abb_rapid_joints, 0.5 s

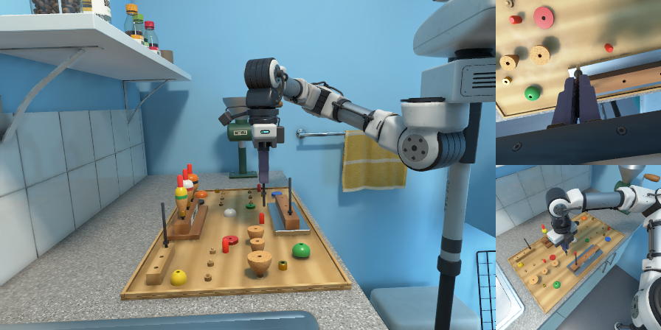R joints 50 106 -71 122 -67 97 -118, 607 94 139, 1 0 -100, 23 -97 0, 5. Torso joints 625. Base. Camera 494 776 299, 21 -96 -19, -98 -21 -3
MoveAbsJ [50.4,106.0,-71.2,121.8,-67.0,96.5,-118.0], vmax, fine, tool0;
g_MoveTo 4.9;
Set_torso [625.4];
Set_base [0.0,0.0,0.0];

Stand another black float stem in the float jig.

MoveAbsJ [67.2,104.0,-66.5,130.2,-64.1,97.9,-125.6], vmax, fine, tool0;
g_MoveTo 0.0;
Set_base [-0.1,0.0,0.0];
